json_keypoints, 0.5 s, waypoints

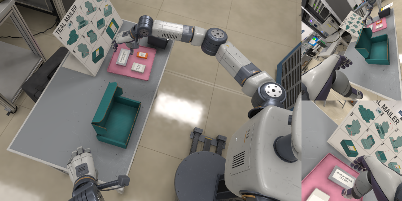R 736 -401 68, 1 0 -100, 100 9 1, 74, tips 15 2 124, 21 91 125, 4 91 125, -12 91 122, -27 91 108. L 613 213 224, 7 -8 -99, -65 75 -11, 86, tips 15 4 124, 21 -98 125, 4 -97 125, -12 -98 121, -28 -98 106. Base. Camera 435 288 994, 7 -44 -89, -95 -30 7
{"right": {"points": [735.1, -401.1, 188.1, 689.4, -405.3, 67.7, 782.6, -397.2, 68.4], "thumb": [15.3, 2.3, 124.0], "index": [20.9, 90.8, 125.3], "middle": [3.8, 91.1, 124.9], "ring": [-12.1, 91.1, 121.6], "little": [-27.1, 91.5, 108.4]}, "left": {"points": [604.1, 222.5, 343.5, 578.4, 252.7, 218.4, 647.7, 173.0, 230.0], "thumb": [15.1, 4.0, 124.4], "index": [21.3, -97.6, 125.1], "middle": [3.9, -96.9, 125.2], "ring": [-12.3, -97.7, 121.5], "little": [-28.1, -97.6, 105.9]}, "base": [0.0, 0.0, 0.000]}

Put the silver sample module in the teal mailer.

{"right": {"points": [734.7, -402.1, 139.0, 689.1, -406.3, 18.6, 782.1, -398.3, 19.3], "thumb": [15.4, 2.4, 124.0], "index": [20.9, 91.0, 125.3], "middle": [3.8, 91.3, 124.9], "ring": [-12.1, 91.3, 121.6], "little": [-27.3, 93.0, 108.2]}, "left": {"points": [603.7, 222.5, 343.6, 578.1, 252.5, 218.6, 647.1, 173.2, 230.1], "thumb": [15.4, 3.5, 124.5], "index": [21.3, -97.5, 125.2], "middle": [3.9, -97.1, 125.2], "ring": [-12.3, -98.2, 121.4], "little": [-27.8, -97.1, 105.4]}}
